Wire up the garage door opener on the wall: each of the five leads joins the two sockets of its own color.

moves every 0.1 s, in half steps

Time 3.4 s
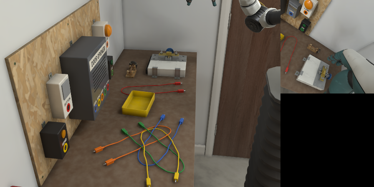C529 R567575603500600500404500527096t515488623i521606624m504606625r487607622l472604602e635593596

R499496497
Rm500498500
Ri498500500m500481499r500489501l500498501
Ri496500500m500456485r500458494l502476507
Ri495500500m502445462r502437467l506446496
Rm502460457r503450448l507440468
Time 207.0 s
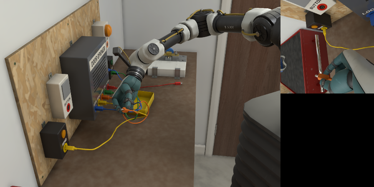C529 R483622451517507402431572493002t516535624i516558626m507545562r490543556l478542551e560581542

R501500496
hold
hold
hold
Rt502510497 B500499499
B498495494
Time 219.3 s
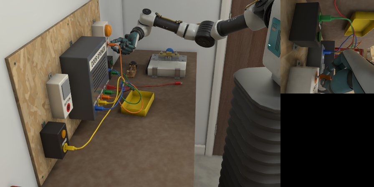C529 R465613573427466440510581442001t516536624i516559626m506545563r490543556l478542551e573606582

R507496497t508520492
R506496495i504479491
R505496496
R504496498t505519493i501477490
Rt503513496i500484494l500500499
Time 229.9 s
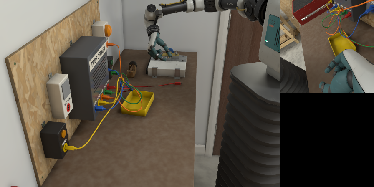C529 R524630576570556456434526429012t514528624i515566625m506544574r490540566l478539559e581575615

B493474557
B494479545
B496487529
hold
R505496496
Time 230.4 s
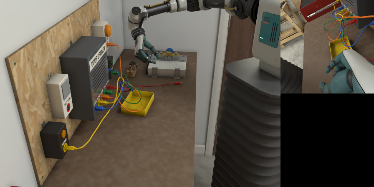C529 R513631570575556466445526421012t514528624i515566625m506544574r490540566l478539559e564574618

hold
hold
hold
hold
hold
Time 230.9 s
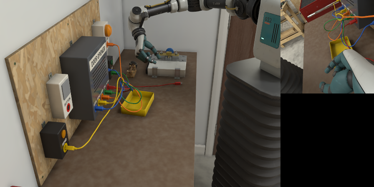C529 R513631570575556466445526421012t514528624i515566625m506544574r490540566l478539559e565575617

hold
hold
R514512505500488507500
R524528514497476515500
R535546524495464521500
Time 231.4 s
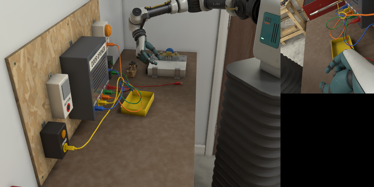C529 R515633572575560471450523417012t514528624i515566625m506544574r490540566l478539559e565576617

R541554528493456524500
R546562532491450528500
R551566532488444528500
R549562531487446525500
R542552527485452521500
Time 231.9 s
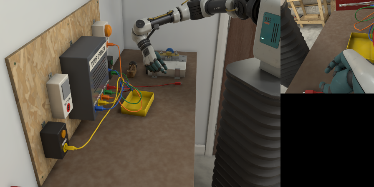C529 R525650581567574496485507401012t514528624i515566625m506544574r490540566l478539559e568585617

R532538520489462516500
R524528514490470510500
R513514506495484507500
R506504502498494503500
hold
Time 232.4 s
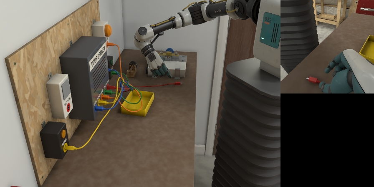C529 R530657585560580504506500400012t514528624i515566625m506544574r490540566l478539559e569590616

hold
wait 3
R499496497
hold
R501496496
hold
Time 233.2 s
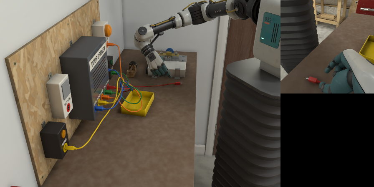C529 R530657584560580504506500400012t514528624i515566625m506544574r490540566l478539559e569590616

hold
hold
R516504499
R530514499
R537520499500498500500
R536524501
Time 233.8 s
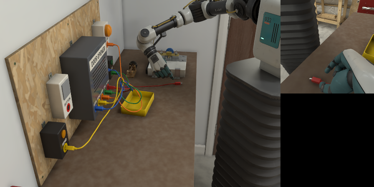C529 R534660584560580504507500400012t514528624i515566625m506544574r490540566l478539559e570586618

R530528499
R523528499
R514526497
R508522498
R504516498
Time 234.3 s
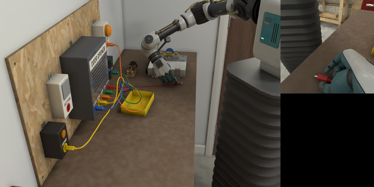C529 R539667585560580504507500400012t514528624i515566625m506544574r490540566l478539559e573590618

R502510497
R502504497
R501500498
hold
hold
Rt499504500i500495500
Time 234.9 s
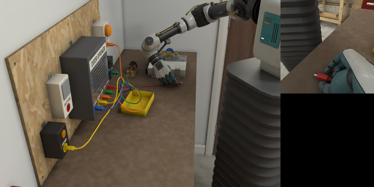C529 R539669584560580504507500400012t516528624i515566625m506544574r490540566l478539559e574593617

hold
Rt499505500
Rt500505500i501494500
Rt499505500
Rt499505500i501495500
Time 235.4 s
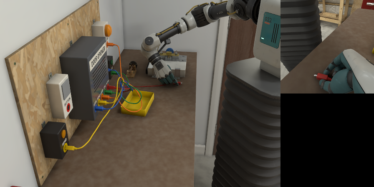C529 R539669585560580504507500400004t516533625i516559626m506544574r490540566l478539559e574593617

Ri500495500
Rt499505498i501495498r500500499
Rt499509497i501491497m500500498r500500497l501500498
Rt500513495i502489495m500500497
Rm500500497r500500497l501501497
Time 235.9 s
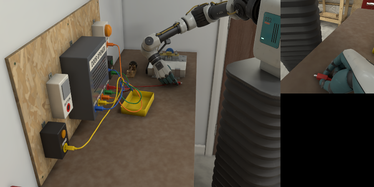C529 R539669585560580504507500400001t517534624i516557625m506544571r490540563l479539557e574593617

Ri502489496m500500497r500500497
Rm500500497r500500497l501500498
Rm500500497r500500497l500500498
hold
R501496498t500514496i502487496m500500497r500501497l500500498
R501488498t500516495i502485495m500500497l500501498
R501478498t500514496i502487495m500500497r500501497l500501498
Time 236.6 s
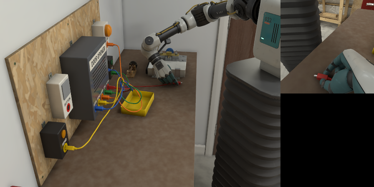C529 R539668585560580504507500400001t516535624i516557626m507544566r490541558l479540553e574592617

R498460496t500509498i501491497m500500497l500501498
R495446489t500507498i501492497m500501498r500501499l500501499
R484434474506500499500
R470428460510502500500i501493498
R452426443518506503500m500500501
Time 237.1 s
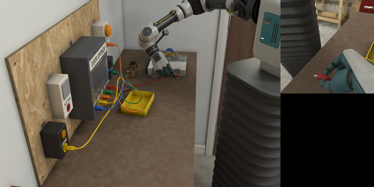C529 R534654579560580508507505400002t516534624i516558626m507545563r490542557l478542551e568577619

R443424431523512506500
R437424425526516511500
R439424426527520514500t501509498i502490497
R441422427527524517500t501511497i502489496m500500499r499501500
R447418429525528520500t501513496i502487495r499501499
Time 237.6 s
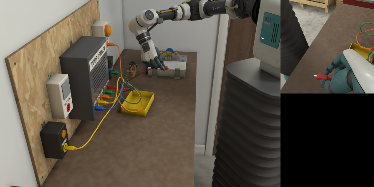C529 R519635562553583517489527404002t516534625i516557626m507545564r490542557l478542551e565586615

R452412433523534523500t501511496i501489496
R459406436519538525500t501513496i502488496
R466402440514542529500t501514495i502486495
R469398442510542528500t502516495i503485494
R476398447503540527500i503484494l500500499
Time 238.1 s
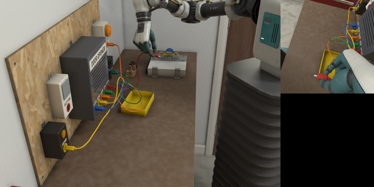C529 R509612547538592513452532418001t516535624i516557626m507545563r490543556l478542551e559587611

R479400449500538524500
R483412457498530520500
R486428464497522515500
R493458478497512508500
hold
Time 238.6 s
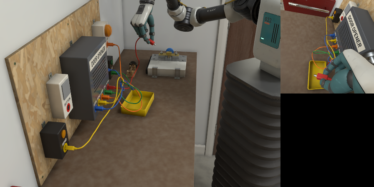C529 R505596539527596505433522429001t516535624i517557626m507545563r490543556l478542551e550593601

R501496498t502513496i502486495m500500499
Rt501509497i501491497
Rt501507498i501493498l501500501
Rm500500501r500500501
hold
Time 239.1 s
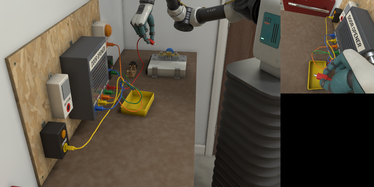C529 R505596539527596505433522429002t517534624i517558626m507545563r490543557l478542551e550593601

R502496497
hold
hold
hold
hold
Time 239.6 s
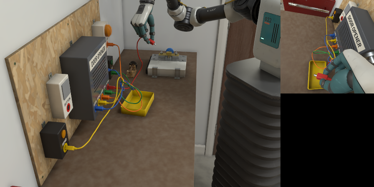C529 R505596539527596505433522429002t517534624i517558626m507545563r490543557l478542551e550593601

hold
hold
hold
B502505499
B507515498
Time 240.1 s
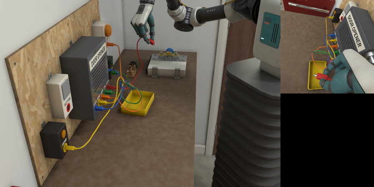C529 R505596539527596504433522429002t517534624i517558626m507545563r490543557l478542551e550593601

B512526497
B516535496
R497496483503500499500 B520544495
B524551494
B526556493
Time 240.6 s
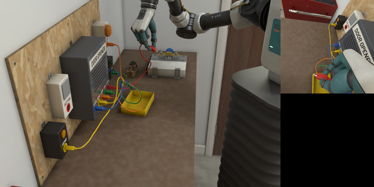C529 R506596516527596505432523431002t517534624i517558626m507545563r490543557l478542551e550594579

B528560492
B528561492
B529561492
B527559493
B526555493
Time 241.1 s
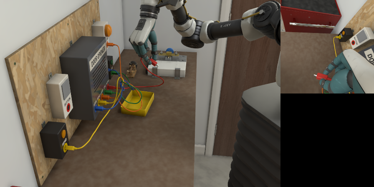C529 R505596484528596504430523433002t517534624i517558626m507545563r490543557l478542551e552594546

B523549494
B519542495
B515533496
B511523497
B506513498
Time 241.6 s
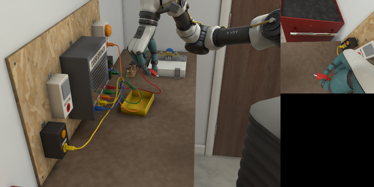C529 R504596465528596504429523434002t517534624i517558626m507545563r490543557l478542551e553593526

hold
hold
hold
hold
hold
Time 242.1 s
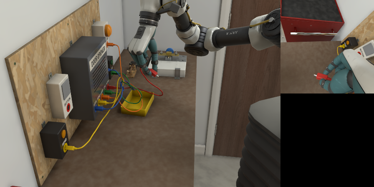C529 R504596466528596503429523434002t517534624i517558626m507545563r490543557l478542551e553594524

hold
hold
hold
hold
R501496498
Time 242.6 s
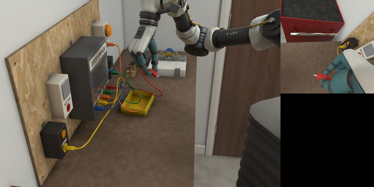C529 R504596466528596504429523434002t517534624i517558626m507545563r490543557l478542551e552594524

hold
hold
hold
R485506494498514503500
R468516493495530507500
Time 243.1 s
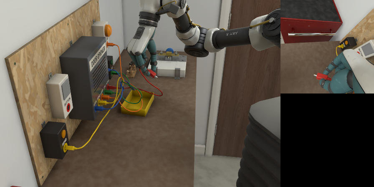C529 R502597465526596501424521438002t517534624i517558626m507545563r490543557l478542551e552594523

R458524490493544510500
R454526490491554513500t502508498i501491497m500500501
R450528488489564516500t502509497i501489496
R450528488489570516500t501508498i500491497
R456528487490570518500t501510497i501490496m500500499r500500499
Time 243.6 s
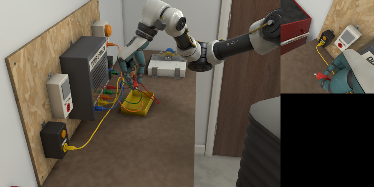C529 R489604462511598482402508482002t518534625i516557626m507545564r490543557l478542551e554607517

R459526486490566518500t501512497i502488496
R463524487491562516500t500513496i502487495
R466522489491560513500t500515495i502486495
R469522488491560513500t501516495i503484494
R469522488491562513500l500500499
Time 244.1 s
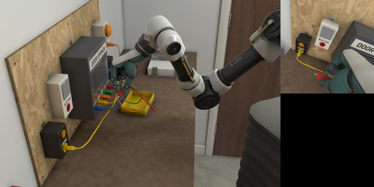C529 R479611460486596474406496535001t518535625i516557626m507545563r490543556l478542551e554628484

R467524487491566516500t501516495
R465526488491570516500t500515495
R463526487490574518500
R461524486489574516500
R460524484489574516500
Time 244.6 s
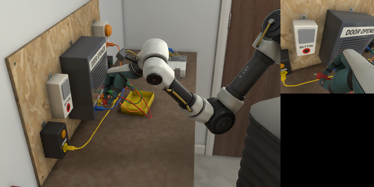C529 R469617457460590481444492582001t518535625i517557626m507545563r490543556l478542551e558634455

R458524483489574516500t500513496i502486495m500500499
R457524485489574519500t500511496i502487495
R459522486489572519500t499506498i500492497r500501500
R461518490490566518500m500500501l501500501
R462512491491558513500t500508498i501493498r500500501
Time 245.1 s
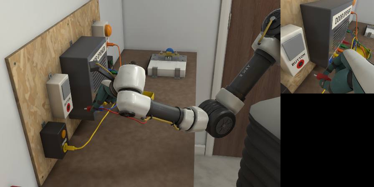C529 R457623455442582504502496600002t516534625i516557625m507545563r490543556l478542551e553627441

R466508496493542510500
R472502498495526507500
R484500501498512503500
hold
hold
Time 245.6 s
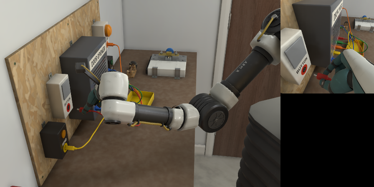C529 R452624455441580511518500598002t517534625i516558626m507545563r490543557l478542551e547620439

R504496498499500502500
hold
hold
hold
R492496502500504500500
R482496505500510500500
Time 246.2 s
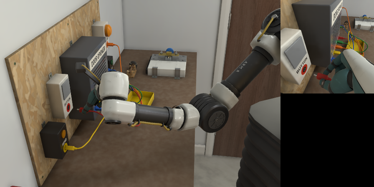C529 R451625455440579511519500598002t517534625i516558626m507545563r490543557l478542551e546620439

R475496507501514503500
R475496507501514503500
R479496505
R485494504
R492496502
